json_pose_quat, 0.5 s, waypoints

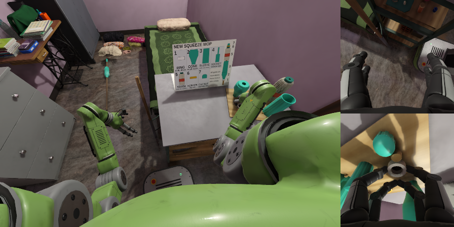R 428 -582 834, 30 -30 -91, 71 71 0, 36, tips 18 -26 146, 18 25 146, -18 6 145, -18 -5 145. L 469 164 800, 14 -39 -91, -95 -32 -1, 126, tips 18 74 147, 18 -74 147, -18 -74 147, -18 74 147. Base. Camera 99 -17 1462, 50 -12 -86, -23 -97 0
{"right": {"position": [0.428, -0.582, 0.834], "rotation": [0.200, 0.374, 0.902, -0.084], "gripper": 0.036, "thumb": [0.018, -0.026, 0.146], "index": [0.018, 0.025, 0.146], "middle": [-0.018, 0.006, 0.145], "ring": [-0.018, -0.005, 0.145]}, "left": {"position": [0.469, 0.164, 0.800], "rotation": [0.122, 0.792, -0.572, 0.174], "gripper": 0.126, "thumb": [0.018, 0.074, 0.147], "index": [0.018, -0.074, 0.147], "middle": [-0.018, -0.074, 0.147], "ring": [-0.018, 0.074, 0.147]}, "base": [0.000, 0.000, 0.000]}

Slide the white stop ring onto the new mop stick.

{"right": {"position": [0.401, -0.512, 0.906], "rotation": [0.201, 0.353, 0.910, -0.080], "gripper": 0.021, "thumb": [0.018, -0.014, 0.143], "index": [0.018, 0.009, 0.141], "middle": [-0.018, -0.008, 0.138], "ring": [-0.018, 0.008, 0.138]}, "left": {"position": [0.469, 0.165, 0.800], "rotation": [0.122, 0.792, -0.572, 0.175]}}
